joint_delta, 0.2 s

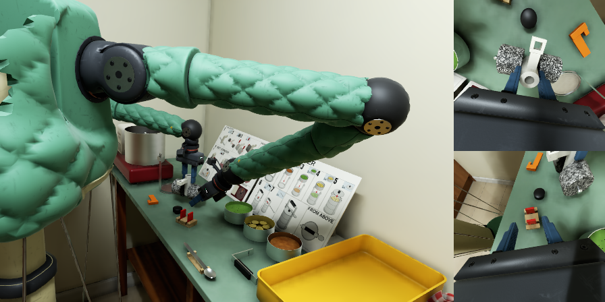R joints 1 91 -48 137 -95 18 -42, 401 -313 950, 22 67 -71, 95 -32 0, 50. L joints 73 9 -99 103 -109 83 -102, 576 -209 954, 0 1 -100, 31 95 1, 34. Torso joints 849. Base. Camera -616 -657 1442, 93 23 -27, 26 -96 7

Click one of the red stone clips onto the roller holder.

R492470495487425500562500 L502500502501502502501490
